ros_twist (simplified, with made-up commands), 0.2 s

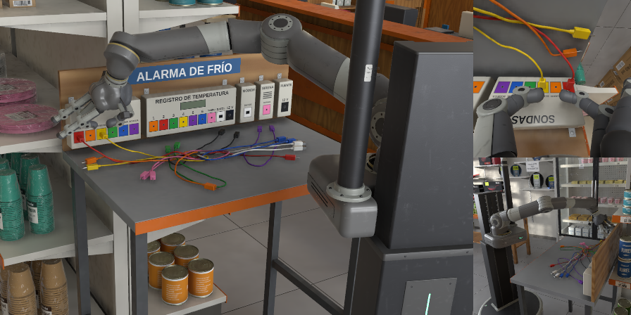R 581 645 98, 45 23 -86, -37 93 6, 25, tips 0 -26 159, 30 125 157, 0 22 160, -30 123 159. Camera -1175 636 687, 91 -20 -36, -20 -98 4

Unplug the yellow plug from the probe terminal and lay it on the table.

twist: {linear: {x: 0.059, y: -0.050, z: -0.041}, angular: {x: 0.23, y: 0.09, z: 0.08}}
gripper: {position: 0.023}
thumb: {thumb_x: 0.000, thumb_y: 0.000, thumb_z: 0.000}
index: {index_x: 0.000, index_y: 0.000, index_z: 0.000}
middle: {middle_x: 0.000, middle_y: 0.000, middle_z: 0.000}
ring: {ring_x: 0.000, ring_y: 0.000, ring_z: 0.000}
